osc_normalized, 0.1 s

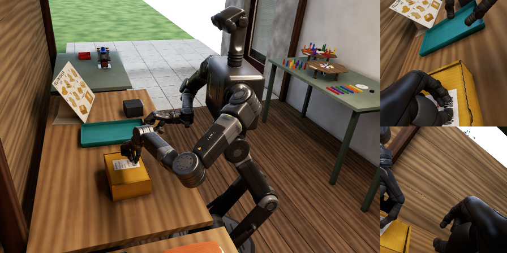R 362 -125 972, 77 16 -62, 62 0 78, 10, tips 15 29 124, 15 65 126, 6 43 74, -10 40 66, -22 39 60. L 426 19 895, 1 -1 -100, -51 86 -1, 9, tips 17 -35 124, 23 -58 125, 6 -59 125, -10 -40 66, -21 -39 60. Base. Camera 432 1204 1728, -19 -85 -48, -98 19 5

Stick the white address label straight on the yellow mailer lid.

[0.000, 0.000, 0.000, 0.000, 0.000, 0.000, 0.78, 0.000, 0.000, 0.000, 0.000, 0.000, 0.000, 0.000, 0.000, 0.000, 0.000, 0.000, 0.000, 0.000, 0.000, 0.000, -0.004, -0.003, 0.098, 0.000, 0.000, 0.000, 0.79, -0.005, 0.001, -0.007, 0.001, 0.006, -0.005, 0.000, 0.000, 0.000, 0.000, 0.000, 0.000, 0.000, 0.000, 0.000, 0.000, 0.000, 0.000]
